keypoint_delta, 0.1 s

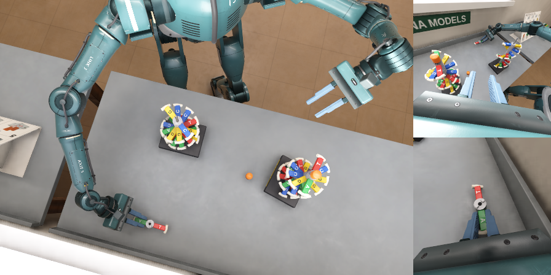R -214 1088 -70, 67 65 -35, -27 -23 -93, 16. L 289 752 237, -71 58 -40, -50 0 87, 30. Base. Camera 1110, 1 98 20, 100 -1 0

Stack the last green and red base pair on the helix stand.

R500501500495496486504504516 L500500500 B500500500
